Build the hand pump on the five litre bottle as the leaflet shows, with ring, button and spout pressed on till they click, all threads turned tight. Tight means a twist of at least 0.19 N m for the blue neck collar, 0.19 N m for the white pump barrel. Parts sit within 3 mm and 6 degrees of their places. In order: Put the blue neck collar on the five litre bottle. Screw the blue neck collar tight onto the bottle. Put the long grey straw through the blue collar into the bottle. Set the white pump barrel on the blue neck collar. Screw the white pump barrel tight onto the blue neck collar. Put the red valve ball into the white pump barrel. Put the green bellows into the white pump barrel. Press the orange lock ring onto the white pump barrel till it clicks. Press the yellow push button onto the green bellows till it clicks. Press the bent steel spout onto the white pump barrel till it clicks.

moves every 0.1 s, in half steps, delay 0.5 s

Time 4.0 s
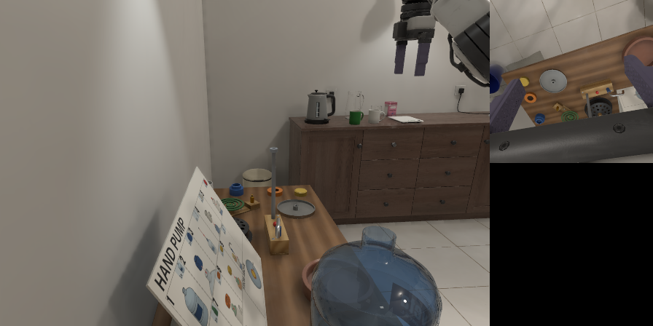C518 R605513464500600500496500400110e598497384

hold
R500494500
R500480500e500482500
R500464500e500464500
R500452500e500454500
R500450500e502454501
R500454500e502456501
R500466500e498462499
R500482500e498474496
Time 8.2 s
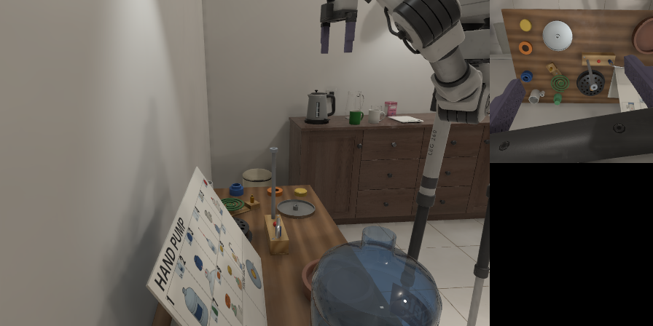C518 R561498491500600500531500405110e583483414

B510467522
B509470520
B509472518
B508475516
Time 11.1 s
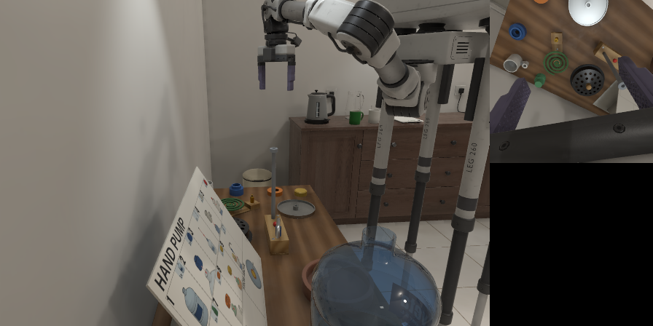C518 R522527510500600500576500436098e561488430

R461590538500468500496
R461590538502468501500
R461588536500466503497
R461590536500466503500
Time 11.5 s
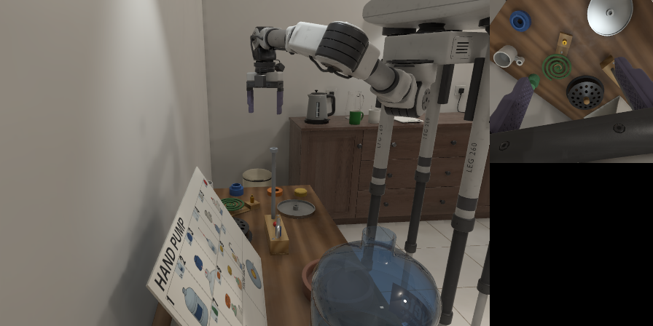C518 R513549519500600500591500459088e550498437

R461590536502468501497
R461590536500468500500
R461590536500466500496
R461590536502466501500
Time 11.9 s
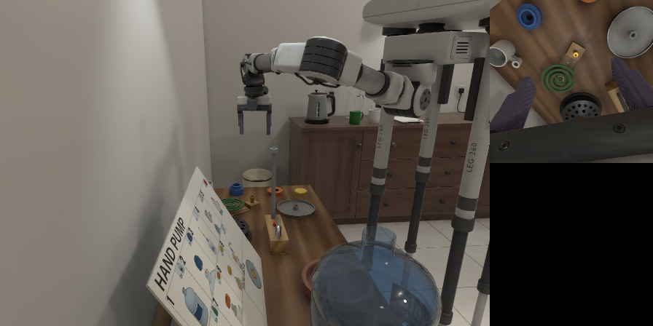C518 R506566526501600500598499479084e543503443

R461586536502468501500
R467574530499472502500
R475558524499478502500
R486532512
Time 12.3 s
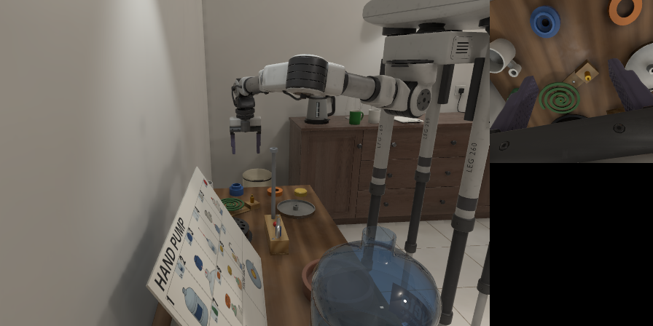C518 R497588534501600499600499507074e534515455

R495510504
R500498500502500501500
hold
R500502500
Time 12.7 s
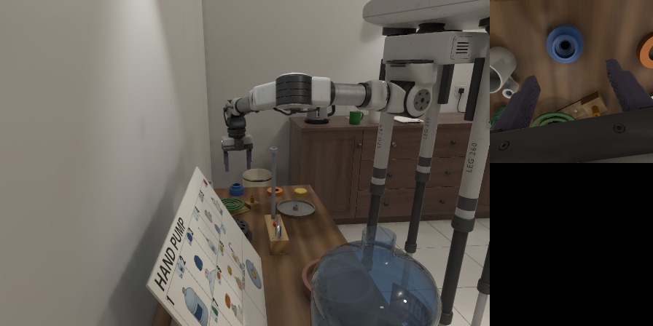C518 R490605542500600499596500529074e530524465

R500524500
R501550498
R501566498
R501568498
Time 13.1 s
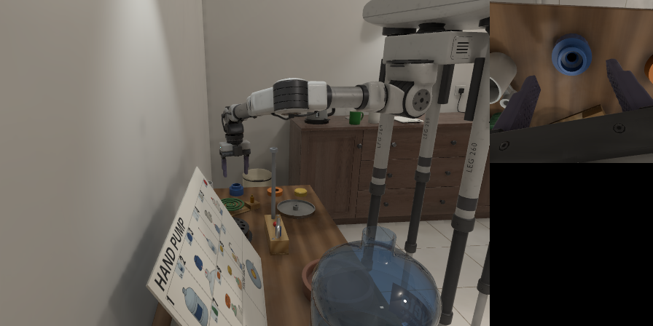C518 R489608542500600500595500532074e530525465

R500556500
R500540500
R500520500
hold
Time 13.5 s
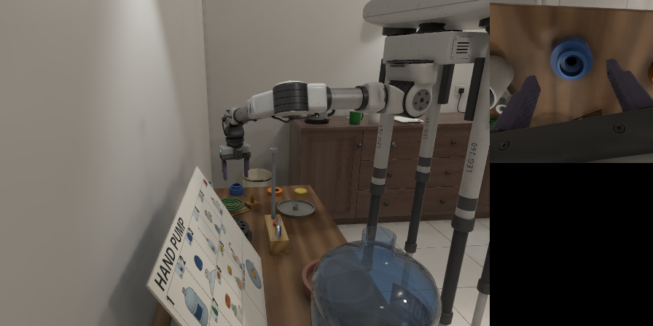C518 R489613542500600500595500532074e529528465

hold
R500498500500500500475
hold
R500500500
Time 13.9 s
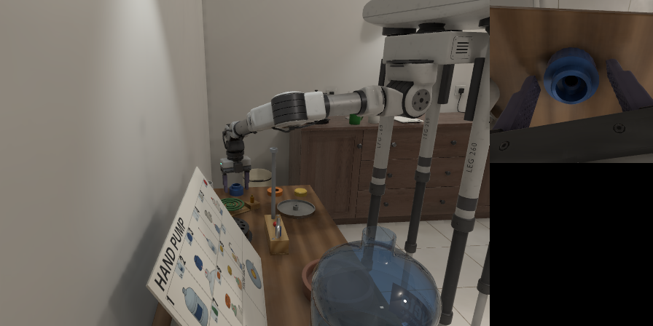C518 R489625542500600500595500532074e529534467

hold
hold
hold
hold
R500500500500500500490
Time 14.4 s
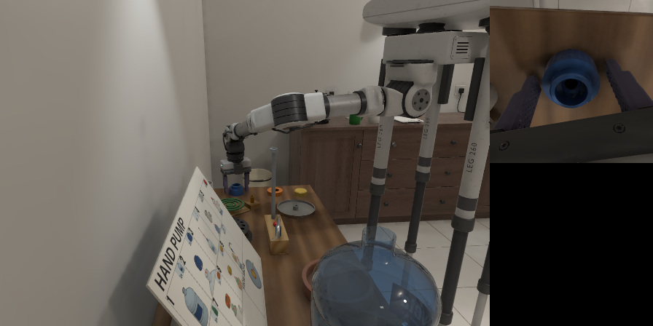C518 R489625542500600500595500532058e529535467

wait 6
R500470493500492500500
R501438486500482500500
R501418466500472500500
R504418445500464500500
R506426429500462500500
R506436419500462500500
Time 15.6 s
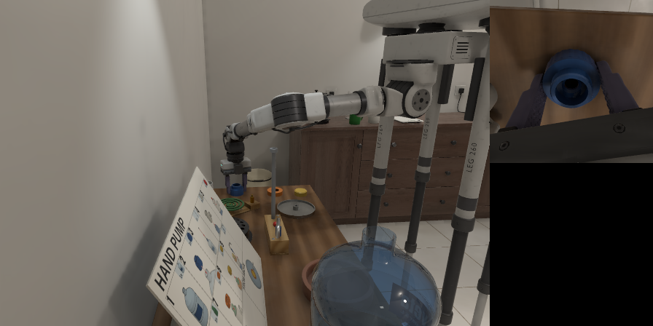C518 R489625542500600500595500532055e529535467

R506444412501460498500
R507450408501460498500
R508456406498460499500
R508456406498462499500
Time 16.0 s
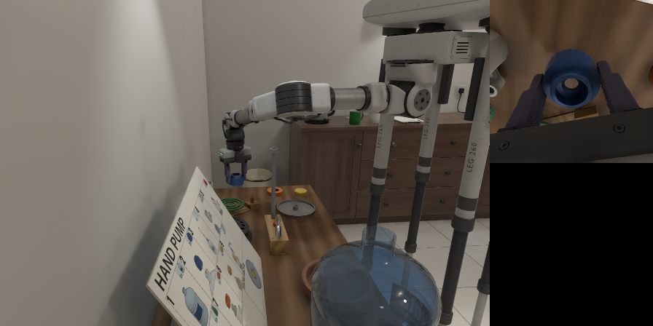C518 R489608533499600500585500552055e533523455

R508458406500462500500
R512458404500460500500
R514458405498460499500
R517458408498462499500
